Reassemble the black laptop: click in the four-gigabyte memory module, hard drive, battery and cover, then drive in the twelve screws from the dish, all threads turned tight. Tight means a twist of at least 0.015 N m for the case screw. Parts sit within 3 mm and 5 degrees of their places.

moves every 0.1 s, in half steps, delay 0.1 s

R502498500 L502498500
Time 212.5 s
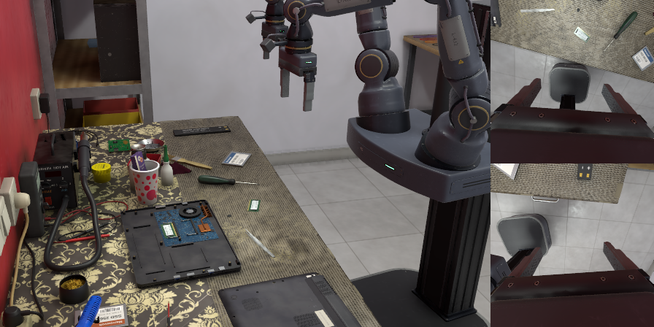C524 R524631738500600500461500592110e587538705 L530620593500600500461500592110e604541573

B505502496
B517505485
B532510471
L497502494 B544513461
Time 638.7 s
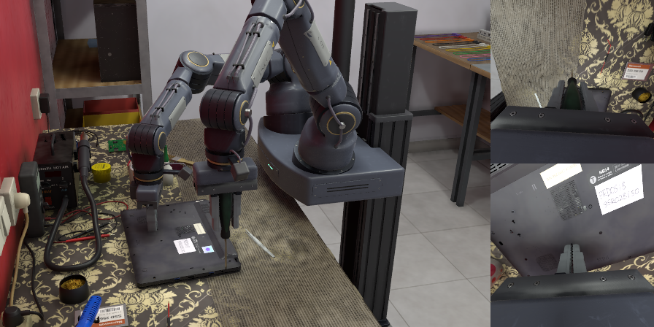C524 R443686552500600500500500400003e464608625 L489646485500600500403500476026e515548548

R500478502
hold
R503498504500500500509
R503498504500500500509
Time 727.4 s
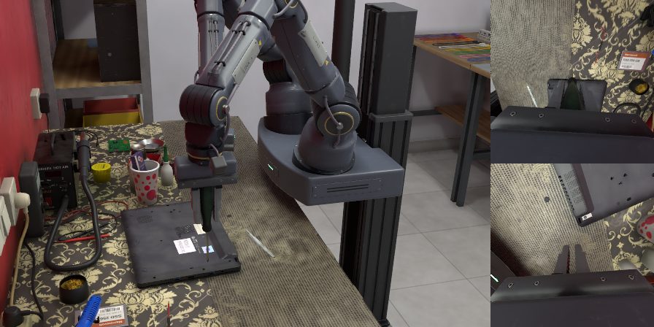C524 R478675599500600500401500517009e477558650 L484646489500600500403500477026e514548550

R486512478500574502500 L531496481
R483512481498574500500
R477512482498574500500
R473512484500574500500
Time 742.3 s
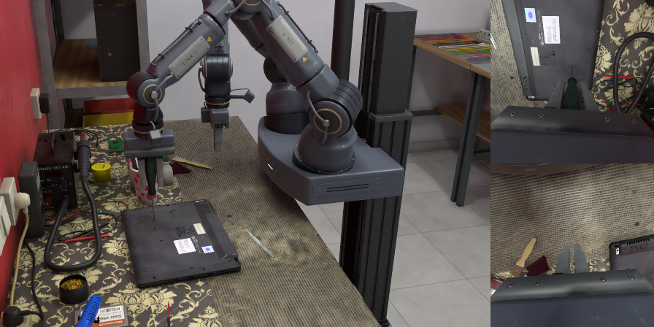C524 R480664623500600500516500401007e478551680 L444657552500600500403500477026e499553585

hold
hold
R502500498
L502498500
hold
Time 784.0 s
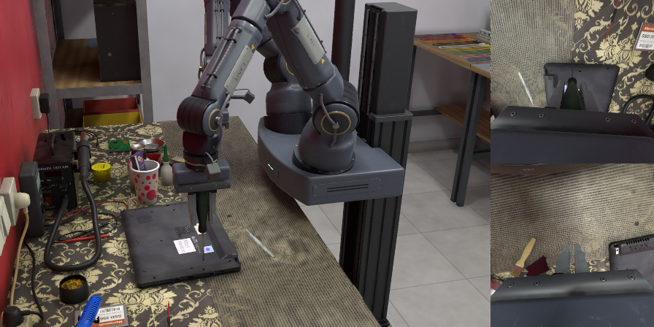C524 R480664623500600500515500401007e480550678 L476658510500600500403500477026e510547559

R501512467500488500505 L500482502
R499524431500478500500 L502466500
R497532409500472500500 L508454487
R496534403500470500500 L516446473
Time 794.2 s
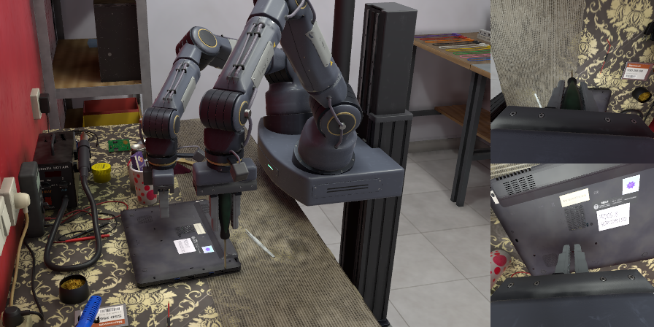C524 R450677553500600500516500401007e468593625 L489646485500600500403500477026e516548548

hold
R500498502 L499498506
R500484502 L483502529
R503468504 L465506557
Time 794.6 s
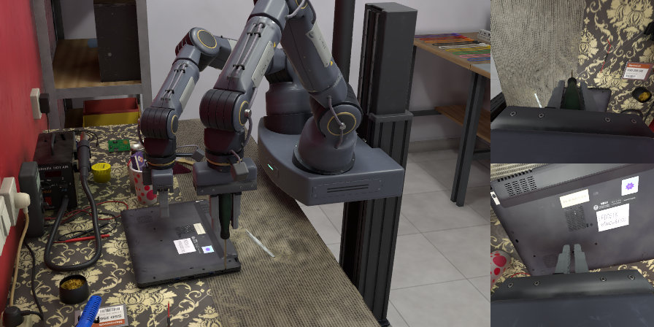C524 R450677553500600500515500401007e468593625 L488646486500600500403500477026e516548549

R507448515 L452510577e481494542
R513438532 L447510584
R524450559 L447510584
R536474581 L447512584
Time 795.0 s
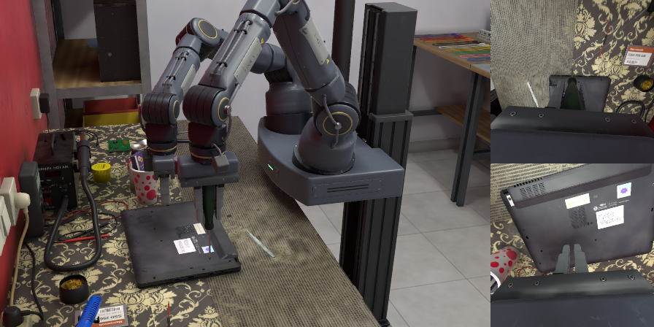C524 R452666557500600500515500401007e467582633 L478649502500600500403500477026e513546558

R540490595 L445512586
R540496597 L445512584
R540500595e496456572 L445512584
R540500597e500460571 L445512584
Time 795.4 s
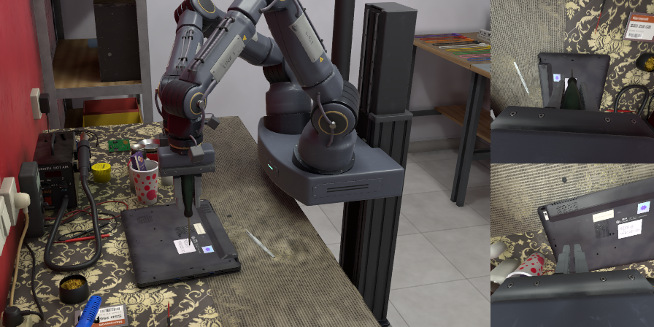C524 R461664577500600499515499401007e466570649 L466652520500600500403500477026e508547568

R540498595e505462568 L447512582
R542498596 L445512584
R542500594 L445510582
R540500593 L448512580
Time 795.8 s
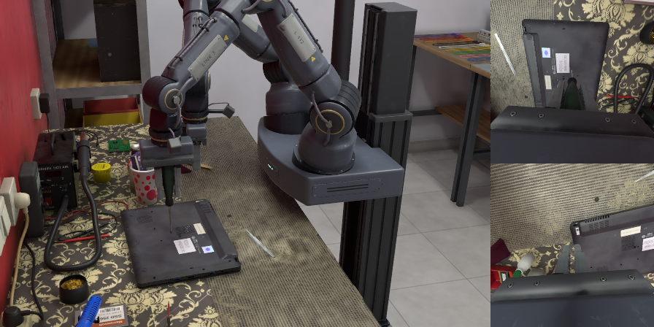C524 R469664597500600499515499401007e469561664 L454655537500600500403500477026e503550577

R540498595502500500500 L455510570
R542498592 L467508556
R535498577 L483502529
R526500559
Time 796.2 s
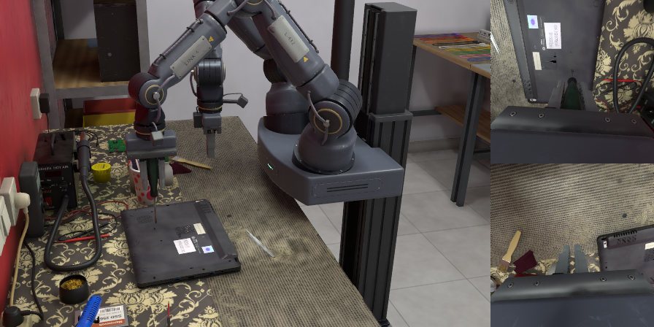C524 R478664617500600500515500401007e475553677 L444657551500600500403500477026e499553584

R515500532
L502498500
hold
hold
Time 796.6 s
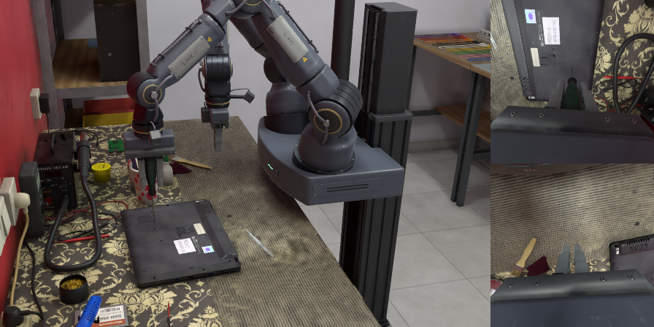C524 R480664623500600500515500401007e477552680 L444657551500600500403500477026e499553584

hold
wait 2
L502498498
R502500498
hold
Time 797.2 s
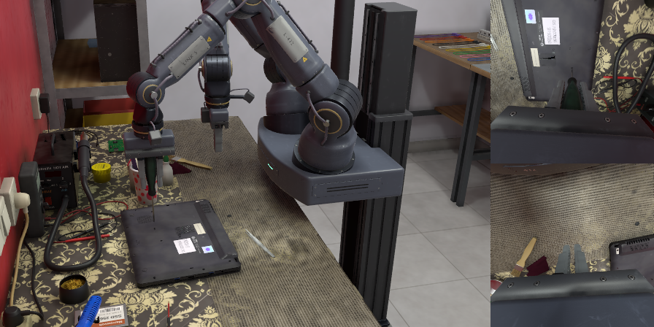C524 R480664623500600500515500401007e477552680 L444657551500600500403500477026e499553584

hold
R502498502
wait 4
L502508502
L501514504
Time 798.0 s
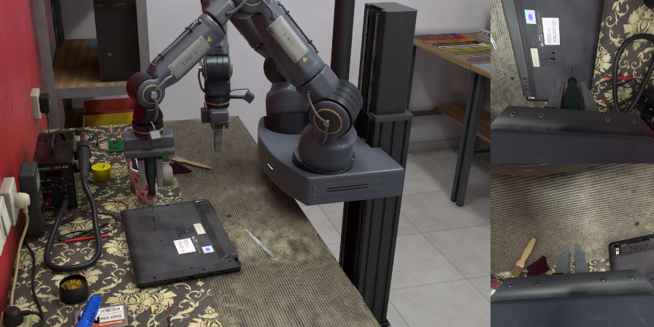C524 R480664623500600500515500401007e477552680 L444658551500600500403500477026e499553584

L501514504
L502510502
L502506500
L502502500
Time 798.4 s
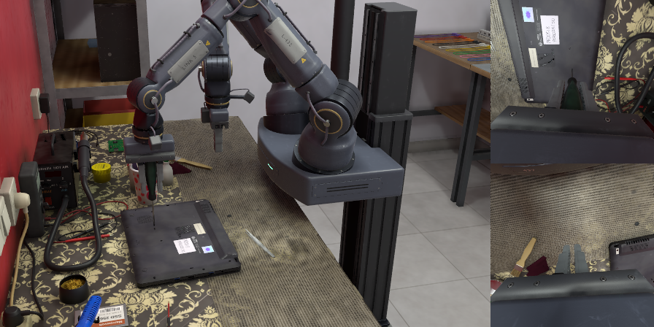C524 R480664623500600500515500401007e477552680 L444661551500600500403500477026e498554584

hold
hold
L502500502
L502502502
L502504500
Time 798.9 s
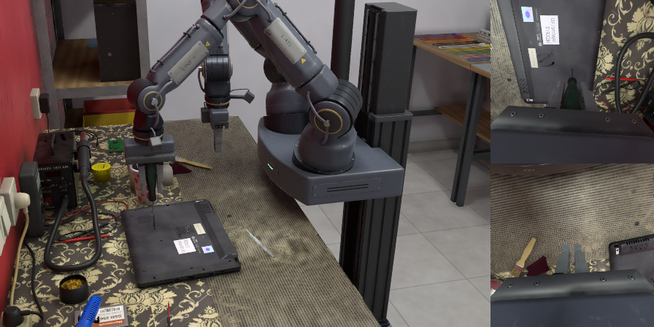C524 R480664623500600500515500401007e477552680 L444661552500600500403500477026e497554584

L502502500
hold
hold
hold
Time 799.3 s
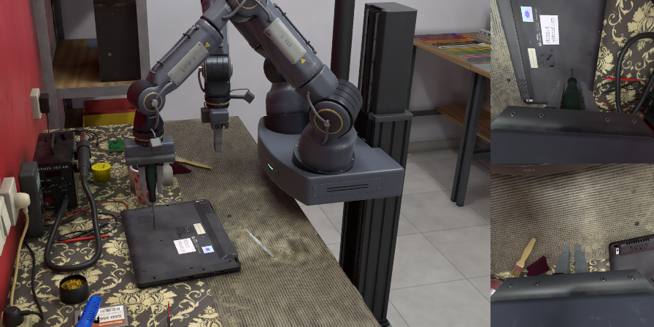C524 R480664623500600500515500401007e477552680 L444662552500600500403500477026e497554583

L502486500
L506474497
L527478481e516486497
L553490463e522482486
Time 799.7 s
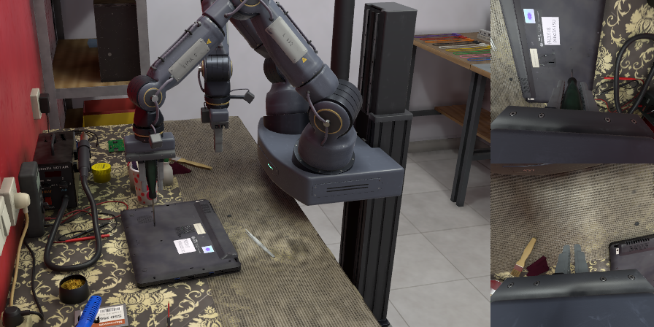C524 R480664623500600500515500401007e477552680 L446658550500600500403500477026e500552583

L571496450e530476471
L578498445
L580498444
L580496444
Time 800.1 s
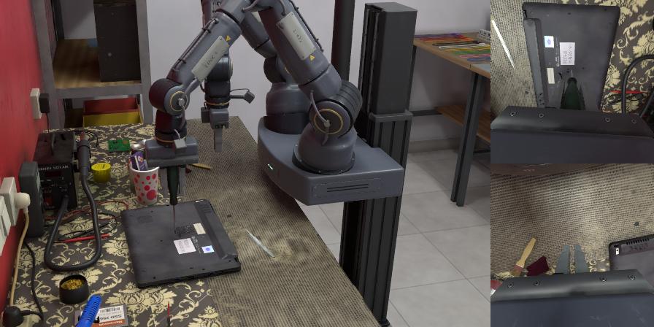C524 R480664622500600500515500401007e477552680 L462658538499600500403500477026e507547576

L582496442
L580498444
L580498444
L578496445
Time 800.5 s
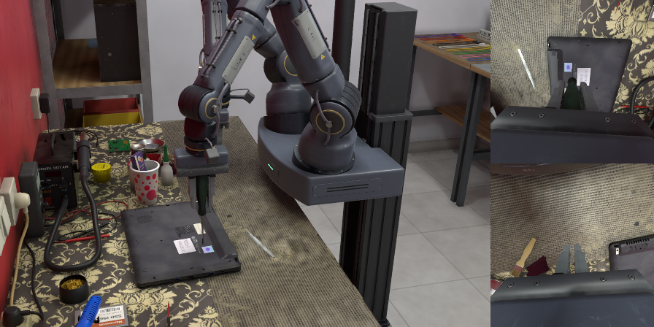C524 R480664622500600500515500401007e477552680 L479658526499600500403500477026e516543567

L569496452
L551498465
L529498481
L511498494
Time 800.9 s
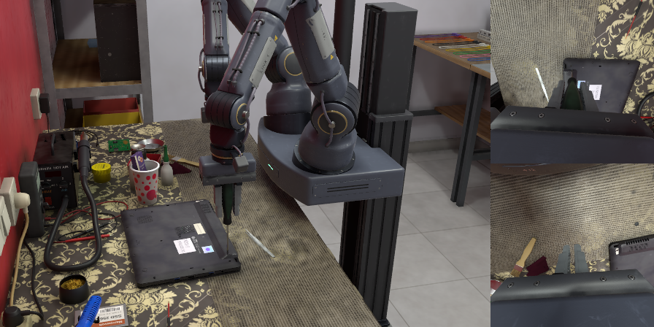C524 R480664622500600500515500401007e477552680 L490657518500600500403500477026e521541561

hold
hold
L500498502
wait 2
L498498502
hold
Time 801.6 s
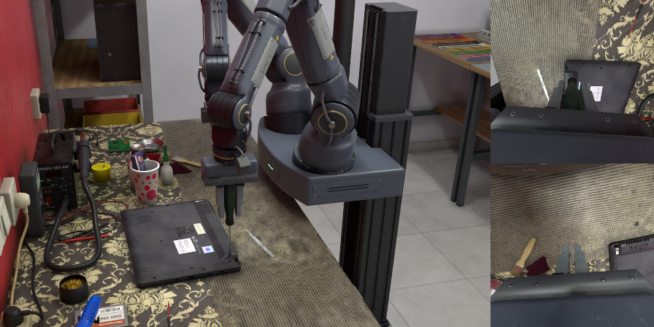C524 R480664622500600500515500401007e477552680 L490657518500600500403500477026e521541561

hold
L502498502
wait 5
L502506502
L502514500
L502516500
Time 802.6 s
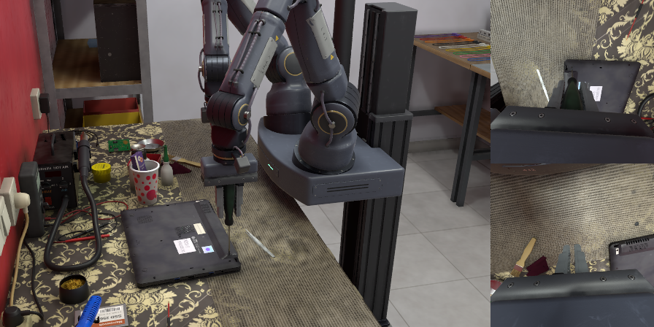C524 R480664622500600500515500401007e477552680 L490658518500600500403500477026e521541561

L500510502
L502504502
L502502502
hold
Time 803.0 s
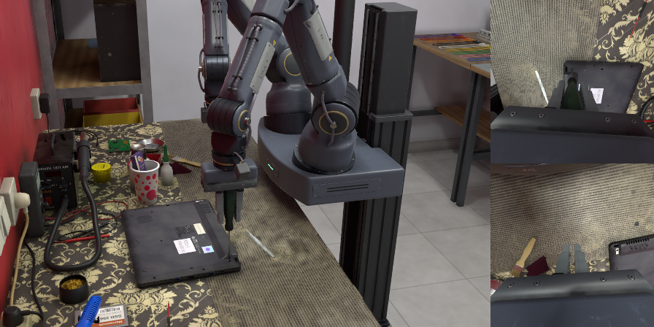C524 R480664622500600500515500401007e477552680 L490661518500600500403500477026e518543560

hold
hold
L500500502
L500502502
L502504502
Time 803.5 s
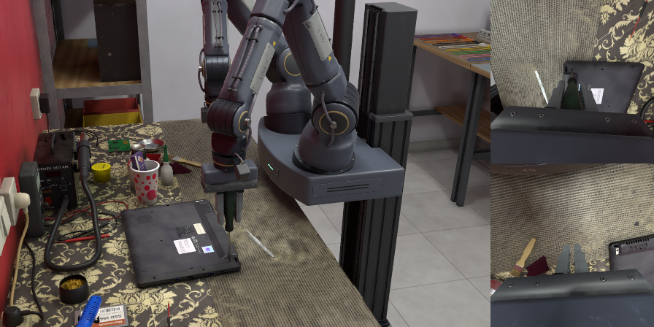C524 R480664622500600500515500401007e477552680 L490662518500600500403500477026e518543560

hold
L502502500
L502502500
hold
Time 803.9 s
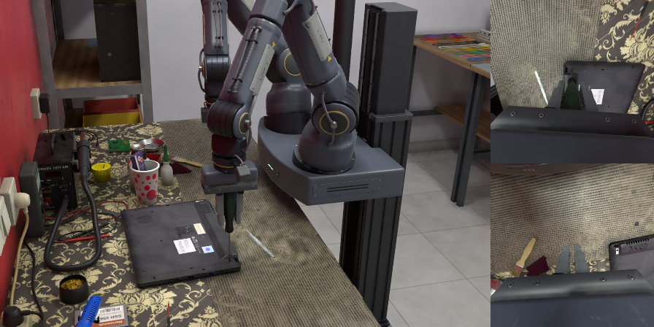C524 R480664623500600500515500401007e477552680 L490662518500600500403500477026e518543560

hold
L502498502
L502492502
hold
hold
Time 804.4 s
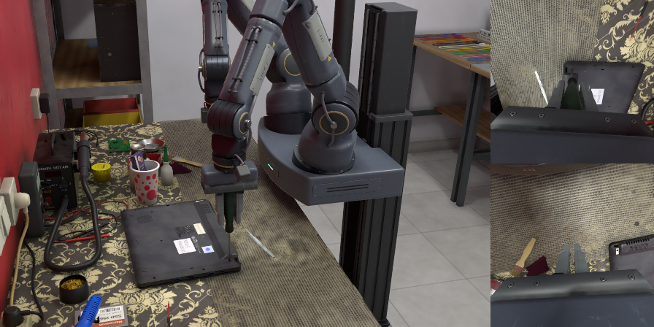C524 R480664622500600500515500401007e477552680 L490662518500600500403500477026e518543560

L500500500
L500502500
L502502502
L502502502
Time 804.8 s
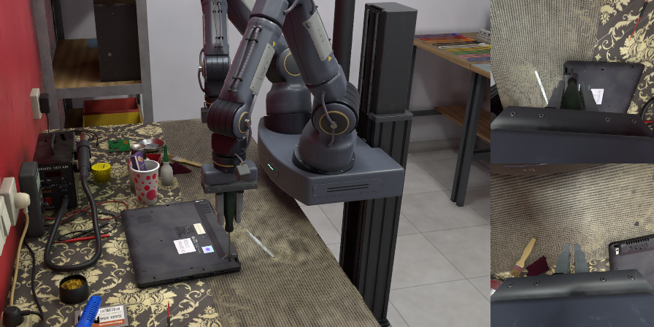C524 R480664622500600500515500401007e477552680 L490662517500600500403500477026e518543560

L502502502
hold
L502500502
hold
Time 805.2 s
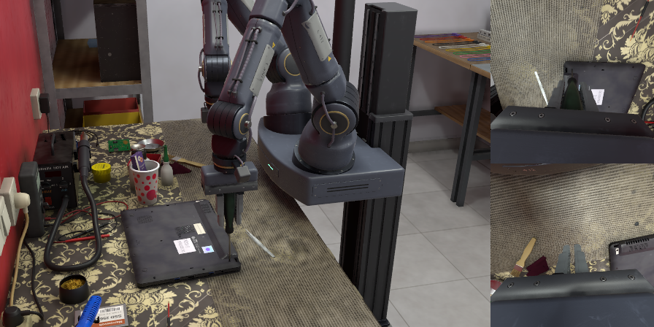C524 R480664622500600500515500401007e477552680 L490662518500600500403500477026e518543559

hold
L500500500
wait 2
L502502502
hold
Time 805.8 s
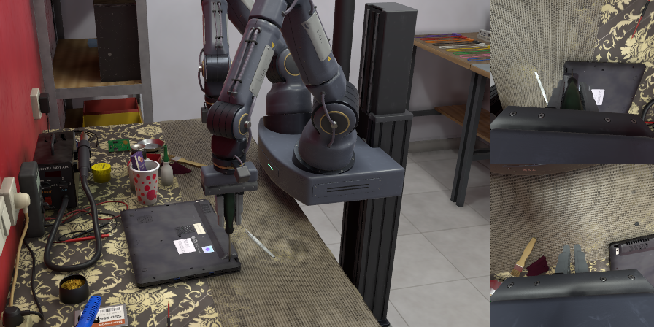C524 R480664622500600500515500401007e477552680 L490662517500600500403500477026e517543559

hold
L500480502
L500462502
L502470502
